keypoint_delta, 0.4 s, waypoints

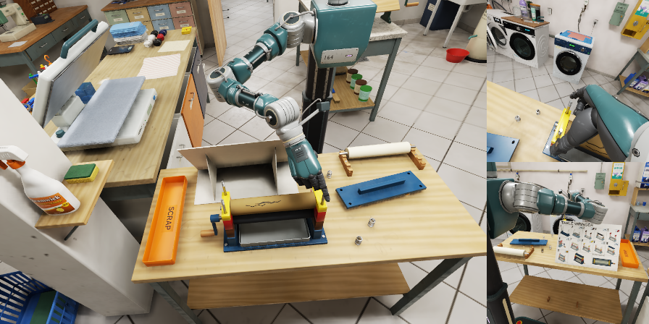R 164 554 455, 42 91 2, 5 0 -100, 72, tips 15 -12 123, 15 105 124, 6 44 80, -10 41 66, -21 39 59. Base. Camera 1630, -7 71 70, 100 10 0

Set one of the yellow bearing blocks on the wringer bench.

R500508500500500496500500504i500501500m500499494r500500499l500500498 B500500500
